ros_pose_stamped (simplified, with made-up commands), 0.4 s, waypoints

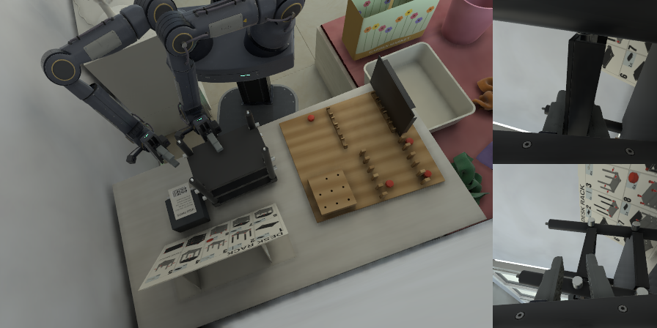R 507 -159 191, 58 78 22, 25 9 -96, 26. L 479 -1 198, 78 58 23, 21 10 -97, 18. Base. Camera 853 252 1092, -34 -17 -93, -5 98 -17
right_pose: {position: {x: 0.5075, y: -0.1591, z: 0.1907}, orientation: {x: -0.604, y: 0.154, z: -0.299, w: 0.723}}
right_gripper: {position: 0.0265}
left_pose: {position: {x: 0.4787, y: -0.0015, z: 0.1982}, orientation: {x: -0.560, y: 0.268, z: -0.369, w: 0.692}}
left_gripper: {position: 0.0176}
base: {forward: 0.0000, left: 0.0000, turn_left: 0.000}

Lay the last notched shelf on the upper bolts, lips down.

right_pose: {position: {x: 0.5075, y: -0.1591, z: 0.1906}, orientation: {x: -0.608, y: 0.149, z: -0.300, w: 0.720}}
left_pose: {position: {x: 0.4787, y: -0.0014, z: 0.1979}, orientation: {x: -0.561, y: 0.273, z: -0.366, w: 0.690}}
left_gripper: {position: 0.0296}
base: {forward: 0.0001, left: 0.0000, turn_left: -0.001}
